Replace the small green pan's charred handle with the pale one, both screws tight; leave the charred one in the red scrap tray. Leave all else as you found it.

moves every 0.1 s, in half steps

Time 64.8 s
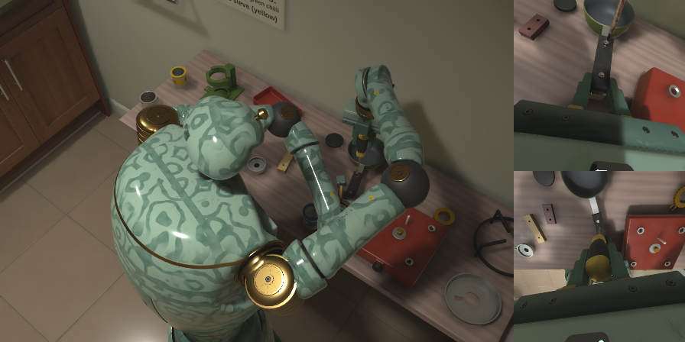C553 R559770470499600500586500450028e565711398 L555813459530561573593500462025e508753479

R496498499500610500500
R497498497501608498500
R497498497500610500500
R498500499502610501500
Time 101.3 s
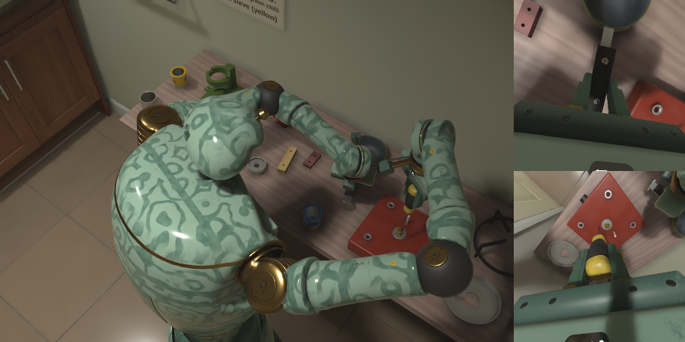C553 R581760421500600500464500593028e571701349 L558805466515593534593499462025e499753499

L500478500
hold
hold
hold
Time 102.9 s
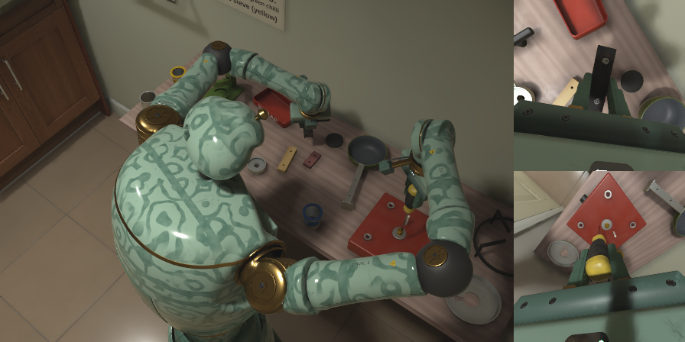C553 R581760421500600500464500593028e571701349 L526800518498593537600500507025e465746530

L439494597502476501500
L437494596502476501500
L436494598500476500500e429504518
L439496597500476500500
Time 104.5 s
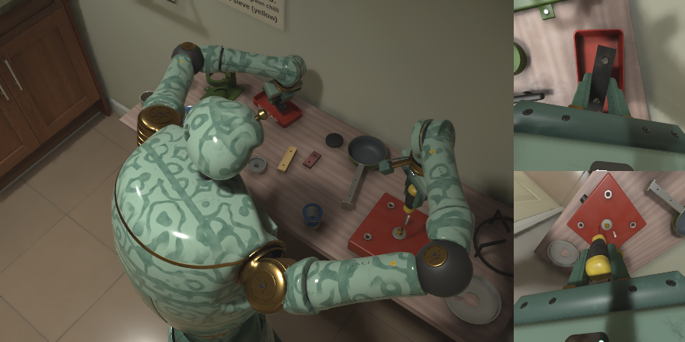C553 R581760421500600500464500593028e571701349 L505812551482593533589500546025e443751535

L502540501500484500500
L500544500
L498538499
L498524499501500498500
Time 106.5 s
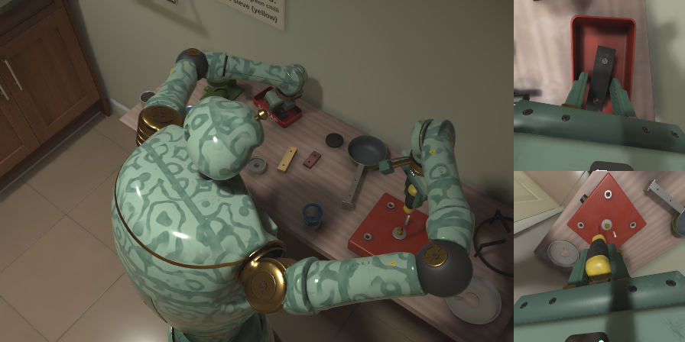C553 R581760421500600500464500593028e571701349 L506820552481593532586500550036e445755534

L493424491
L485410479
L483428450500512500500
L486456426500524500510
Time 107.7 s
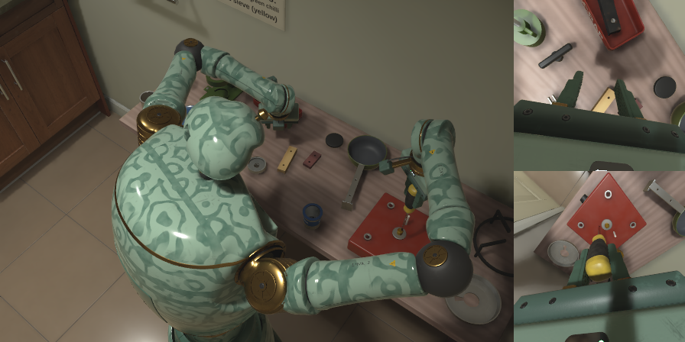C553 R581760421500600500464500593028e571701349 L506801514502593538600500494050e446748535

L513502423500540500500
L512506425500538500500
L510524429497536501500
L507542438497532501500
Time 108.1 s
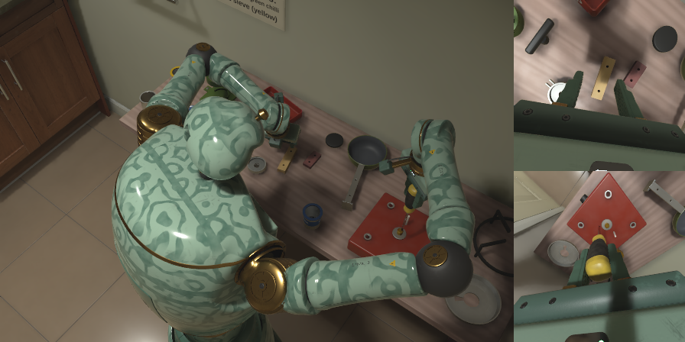C553 R581760420500600500464500593028e571701349 L509804499512593535594500467050e454751533

L504552463500520500500
L501548485
L499528497
L498510499
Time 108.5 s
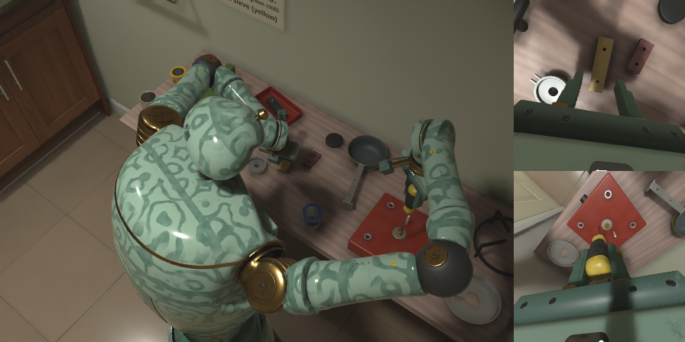C553 R581760421500600500464500593028e571701349 L510813494515593534591500459050e456759531

hold
hold
L505508510500500500495
L509520521
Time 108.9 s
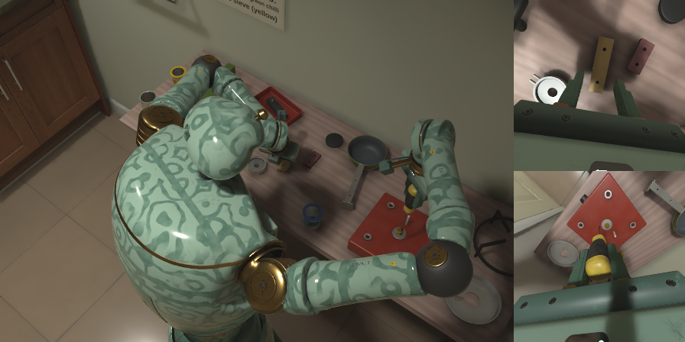C553 R581760420500600500464500593028e571701349 L510814494515593534591500459045e455759531

L510528525
L510532523
L505530515
L500524504
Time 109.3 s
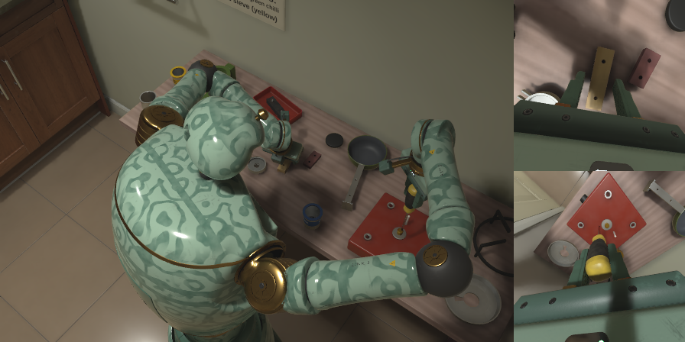C553 R581760421500600500464500593028e571701349 L512820499515593534591500459045e452763530

hold
hold
L500500500
L500500500500500500460
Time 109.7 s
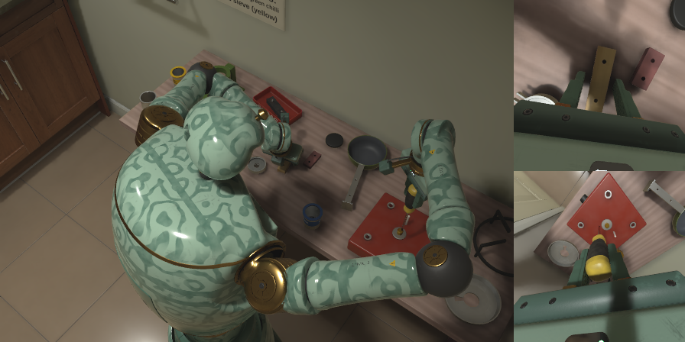C553 R581760421500600500464500593028e571701349 L512822499515593534591500459045e452764530

L498500499500500500460
L498498499500500500467
hold
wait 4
L500488500
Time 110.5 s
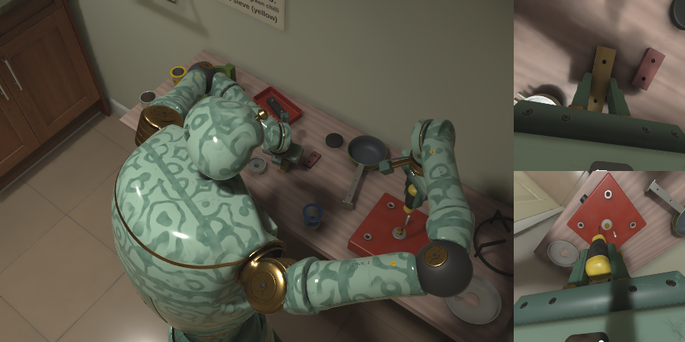C553 R581760421500600500464500593028e571701349 L512822499515593534591500459025e452764530

L500474500
L500450500
L501432496
L515422482
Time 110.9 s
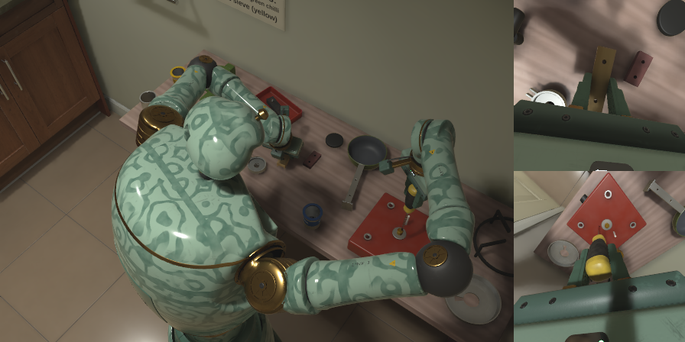C553 R581760421500600500464500593028e571701349 L512813499516593534591500459025e453759532

L532424467500498500500
L551450447
L563478432500498500500e597484460
L568496425500498500500e597496448
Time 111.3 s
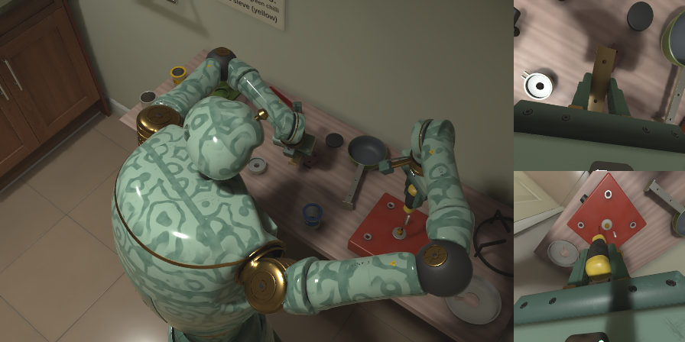C553 R581760421500600500464500593028e571701349 L522802489515593534592501460025e469750527

L568500423e591498441
L568500423499498497500e585496436
L568500423499498497500e578500432
L565506426e570506431
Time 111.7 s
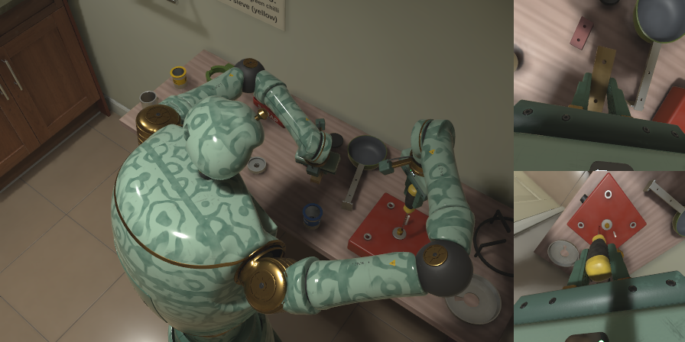C553 R581760421500600500464500593028e571701349 L536802473514593535592500461025e488749514

L561512431501498498500e558514432
L539524455e533524453
L516530481
L501524496
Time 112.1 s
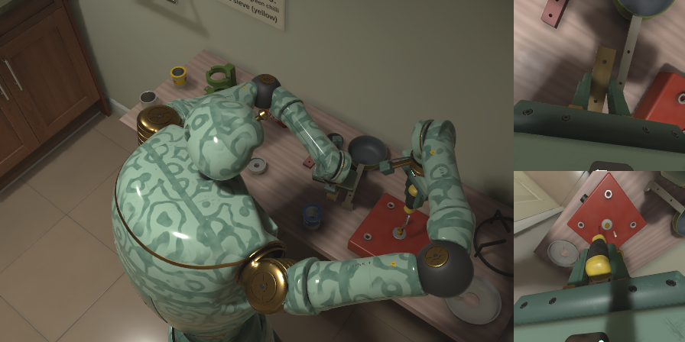C553 R581760420500600500464500593028e571701349 L545806463514593535593500462025e496753503

hold
hold
hold
L513500505498500495500
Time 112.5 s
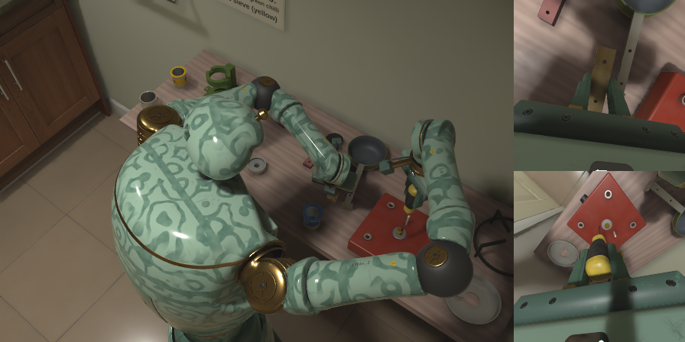C553 R581760420500600500464500593028e571701349 L545808463514593535593500462025e496754503

L529502509494500489500
L542504512490502481500
L548504514492502477500
L538508513494500483500
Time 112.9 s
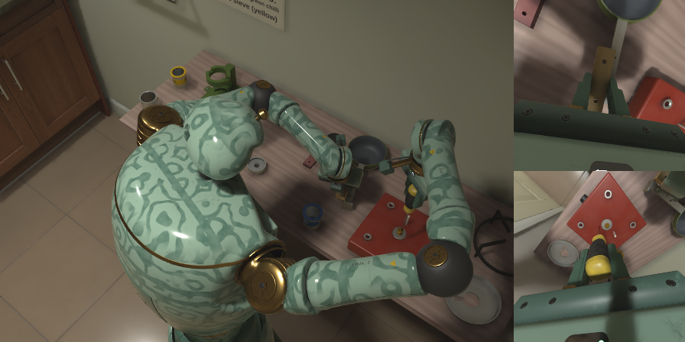C553 R581760421500600500464500593028e571701349 L553809466525592530592488462025e493760505

L523512507497500490500
L511510500
L505506498499500497500
L505502498
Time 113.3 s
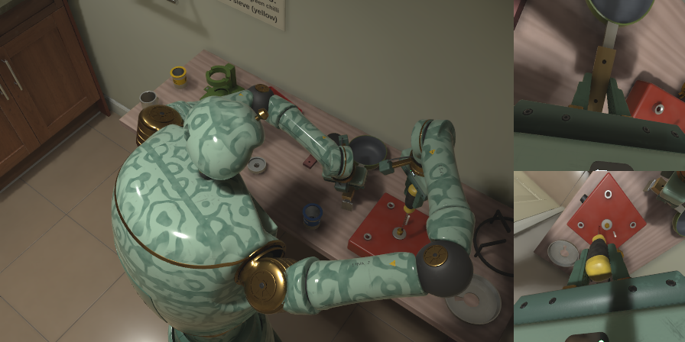C553 R581760420500600500464500593028e571701349 L557811466529592528591483463025e492763504

L505500498502500501500
L506502496508500514500
L503504497511500526500
L501504498510500523500
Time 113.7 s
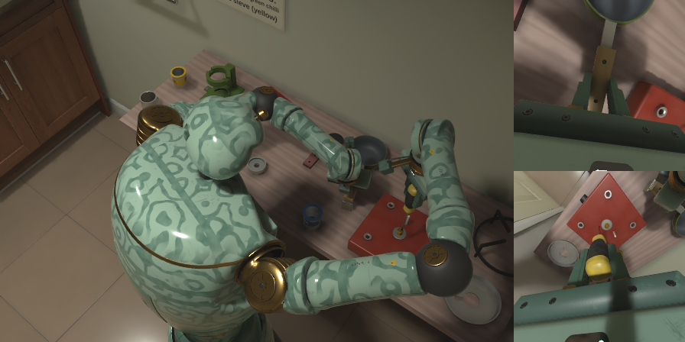C553 R581760421500600500464500593028e571701349 L558812466520593532592493462025e496761500

L500504500506500513500
hold
L497502501
hold
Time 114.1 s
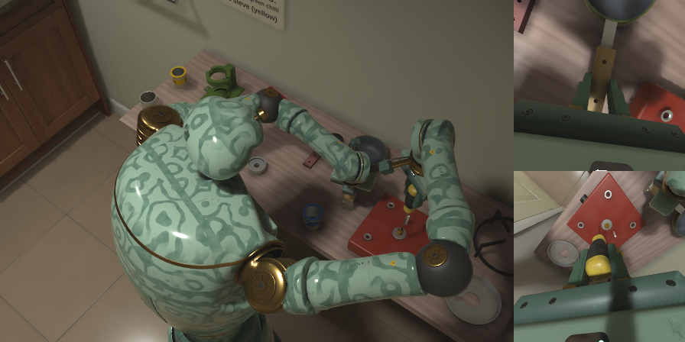C553 R581760421500600500464500593028e571701349 L558812466515593534593499462025e498760498

hold
L498502499500500500515
hold
hold
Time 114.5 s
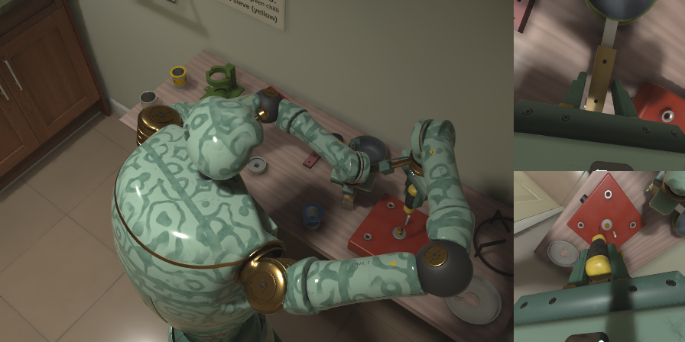C553 R581760421500600500464500593028e571701349 L558812466514593534593500462040e498760498

hold
L500488500
L500468500
L490456515497496501495
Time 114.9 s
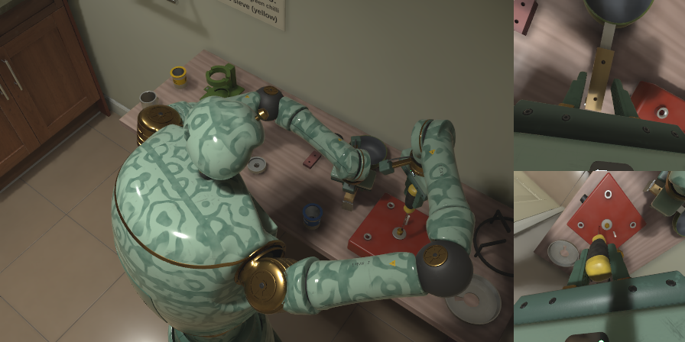C553 R581760421500600500464500593028e571701349 L558808466514593534593499462040e498758498

L473458543495490502500
L456472569491486501494
L448486585489482500500e439498575
L443496592487478501495
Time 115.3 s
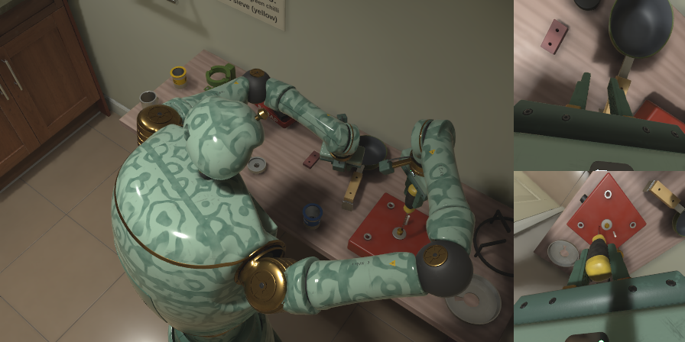C553 R581760421500600500464500593028e571701349 L549803481511595529596498472024e490754510

L443500592486478503500
L444498590486480503496
L444498590489480502500
L441498591489478502500
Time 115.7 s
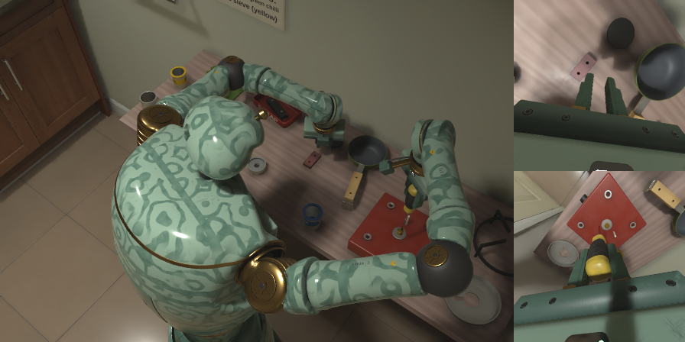C553 R581760421500600500464500593028e571701349 L537803500506598521599497488020e474754524

L443498592489478502500
L444498590487480501500e421506534
L444498590487480501500
L444500590489480502500
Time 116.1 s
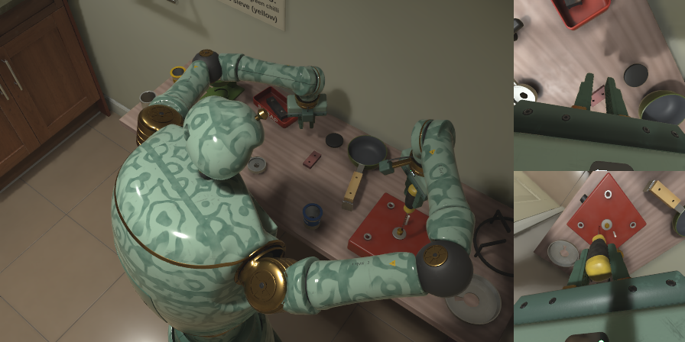C553 R581760421500600500464500593028e571701349 L525803519503599512600497503020e456755531

L444498590489478502500
L444498590489478502500
L446496590489480502500
L449512581489482502500
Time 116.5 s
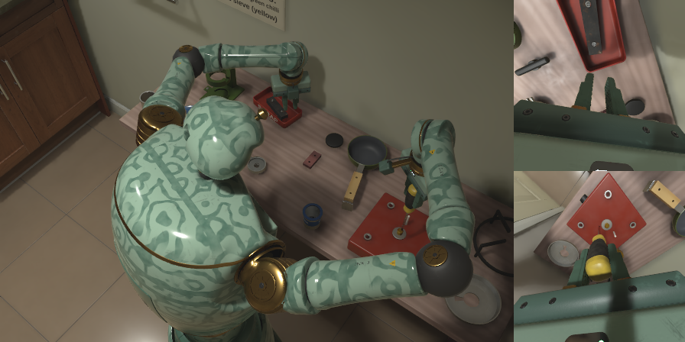C553 R581760421500600500464500593028e571701349 L514803538500600503598499518020e443753535

L457536567491484501500
L470552544496490500500
L486552520
L497536503
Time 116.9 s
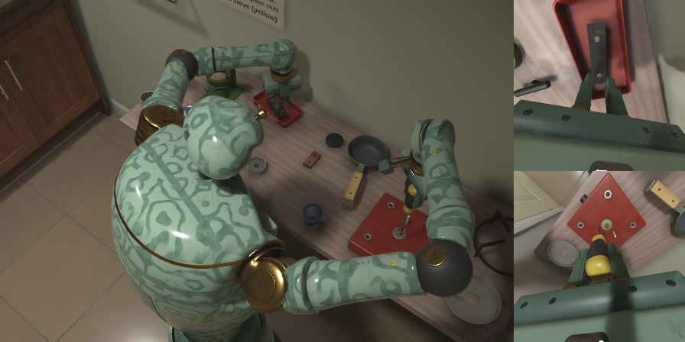C553 R581760421500600500464500593028e571701349 L509813546500600500597500524020e438756534

L501516498500500500500
hold
hold
L499508497500500500496
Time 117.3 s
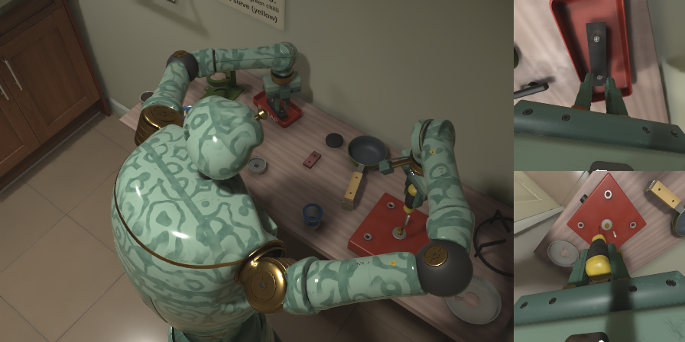C553 R581760421500600500464500593028e571701349 L509814546500600499597500524019e438757534

L500518496
L500520496
L501518498
L500514500
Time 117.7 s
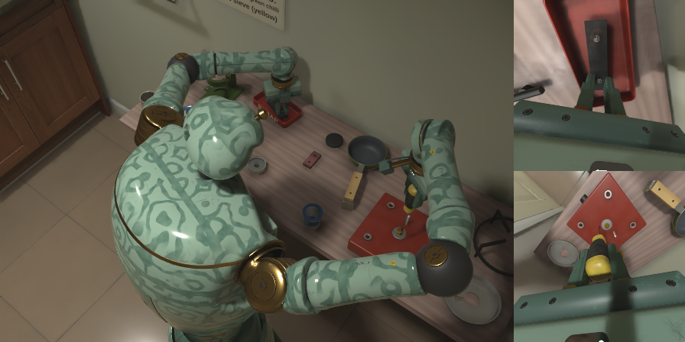C553 R581760421500600500464500593028e571701349 L510818545500600499597500524016e438759534

L500512500
L498512499
hold
hold
L497506501
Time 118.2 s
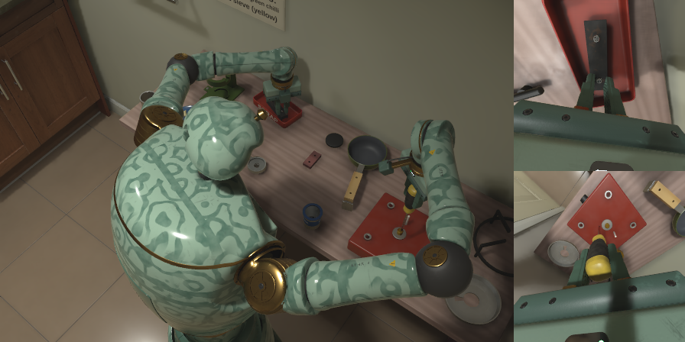C553 R581760420500600500464500593028e571701349 L510818545501600500597499524016e438759533

L497500501499500502484
L497498501
L497498501
hold
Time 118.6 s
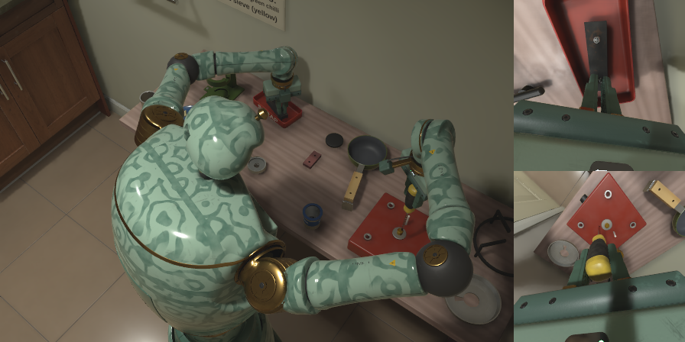C553 R581760421500600500464500593028e571701349 L509818546500600499597500524007e438759534

hold
L500490500
L500482500
L500474500
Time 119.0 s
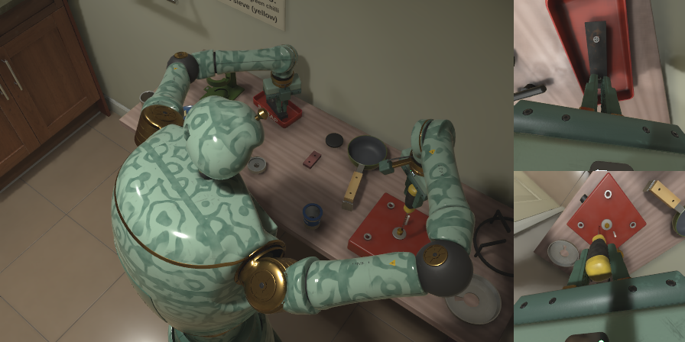C553 R581760421500600500464500593028e571701349 L509816546500600499597500524007e438759534

L498472499
L498470499
L500468500
L500478500
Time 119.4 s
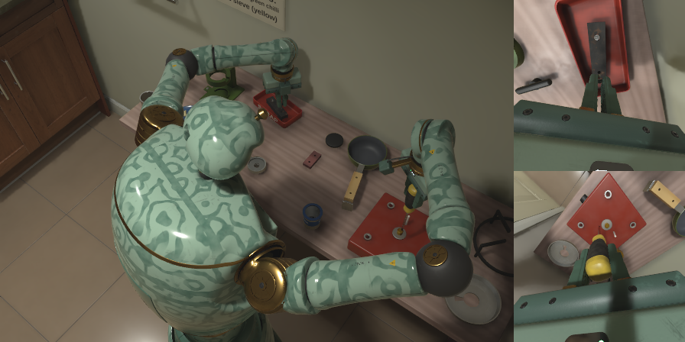C553 R581760421500600500464500593028e571701349 L509809546500600499597500524007e438756534

hold
hold
L500476500
L503454493
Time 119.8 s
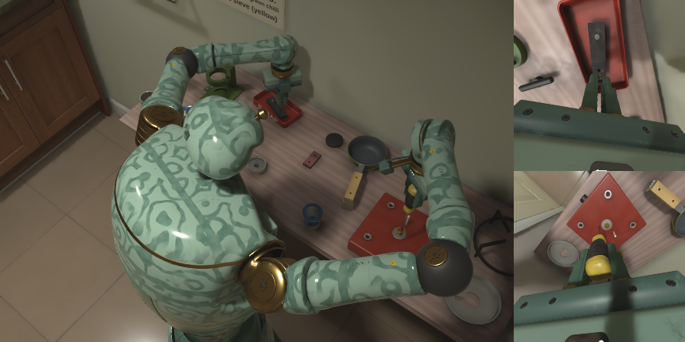C553 R581760421500600500464500593028e571701349 L509806546500600499597500524007e438755535

L518448464
L534458434
L547474411
L553490402500500500500
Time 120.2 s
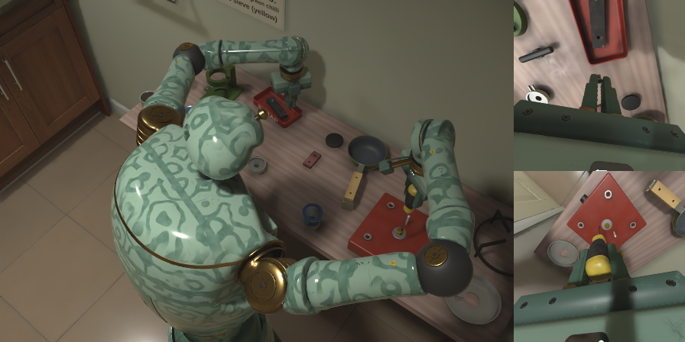C553 R581760421500600500464500593028e571701349 L517799532500600500597500524007e443751535

L553498396
L553500396
L552500398
L554498399
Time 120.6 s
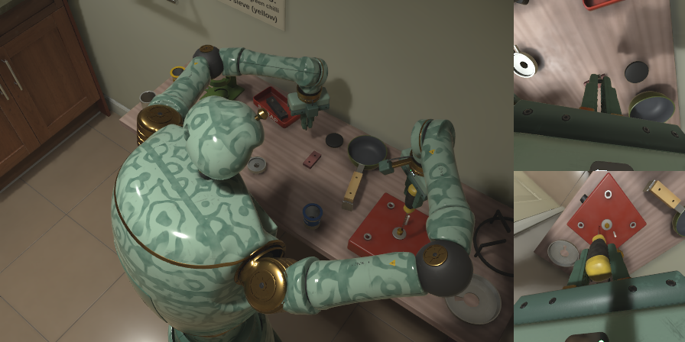C553 R581760421500600500464500593028e571701349 L528799510499600500597501524007e458751532

L553498396
L552498398501500498500
L552500398
L554500399
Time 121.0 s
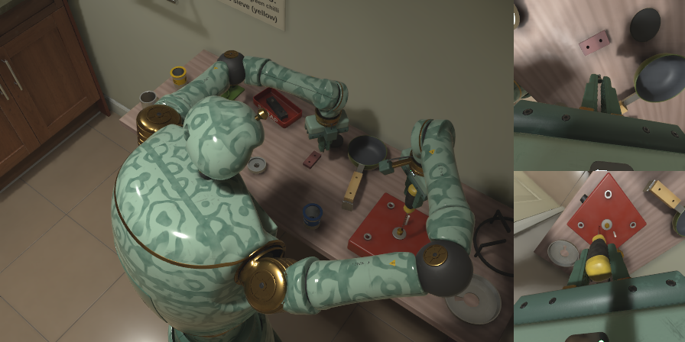C553 R581760421500600500464500593028e571701349 L540799489500600500597500524007e474750524

L552498398
L552498398e573502438
L552498400e572504431
L550502404
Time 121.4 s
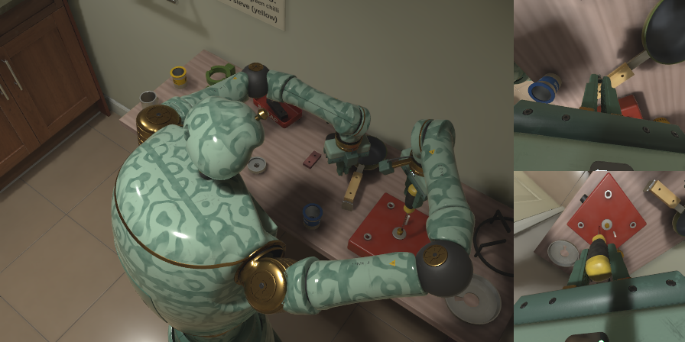C553 R581760421500600500464500593028e571701349 L551799467499600500597501524007e491750511

L536510428
L521518457
L508514484
hold
